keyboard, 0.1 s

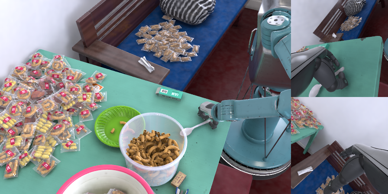R 96 804 1306, 0 100 0, -93 0 38, 96, tips 15 -12 123, 21 106 124, 4 106 125. L 250 1090 820, -1 100 0, 52 1 -85, 11, tips 17 -29 106, 18 -65 107, 7 -43 74. Camera 1085, 0 75 66, 100 -1 0

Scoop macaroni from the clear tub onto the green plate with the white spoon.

L> d1 r1 x6
